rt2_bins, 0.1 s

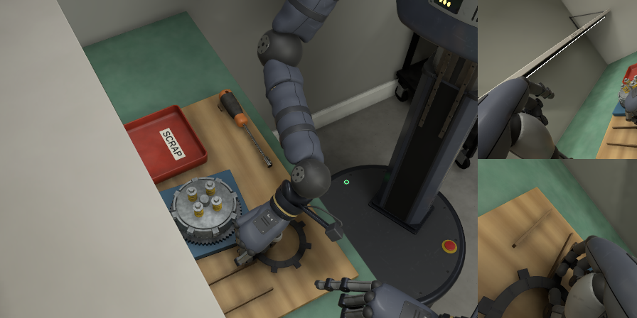R 573 -101 20, 4 -14 -99, 96 -25 8, 9, tips 18 29 107, 18 63 108, 6 44 67, -10 40 59, -21 40 54. L 646 128 265, 15 -60 -79, -19 76 -62, 71, tips 15 12 123, 15 -106 124, 7 -43 74, -10 -40 66, -21 -39 60. Base. Camera 999 203 1117, -44 -36 -82, -63 78 0

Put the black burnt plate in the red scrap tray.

0 128 128 130 128 128 128 255 128 128 128 128 128 128 128 128 128 128 128 128 128 128 128 128 128 128 128 128 128 66 128 128 128 128 128 128 128 128 128 128 128 128 128 128 128 128 128 128
